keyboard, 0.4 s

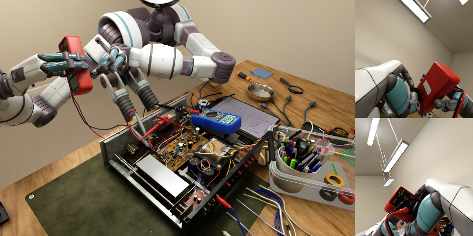R -290 304 640, 72 22 66, 63 -60 -48, 73, tips 20 11 153, 29 104 155, 5 105 154. L -239 337 663, -41 23 -89, -66 59 46, 6, tips 25 -40 133, 26 -77 136, 9 -55 93. Camera 667, 3 60 80, 100 -5 0

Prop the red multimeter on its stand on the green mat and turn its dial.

R> x15 L> r4 w5 z4 thumb -1 4 0 index 0 -4 -1
